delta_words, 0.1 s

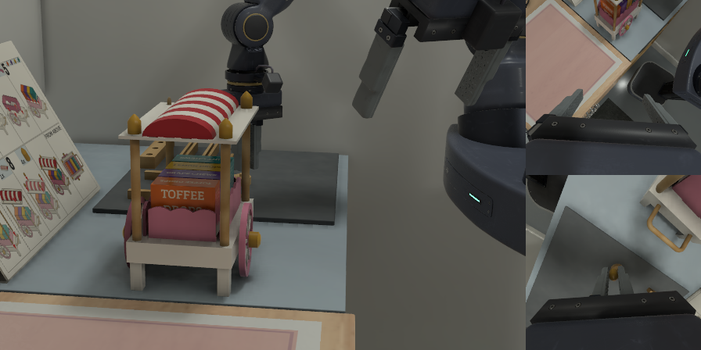R -21 356 1317, 1 100 -1, -84 0 -55, 16. L 141 129 718, -25 89 39, 85 0 53, 110. Base. Camera 444, 1 28 96, 100 -2 0

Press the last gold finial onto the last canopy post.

R left 1 up 26 near 1 cw 9 close 16 L right 0 B500500500
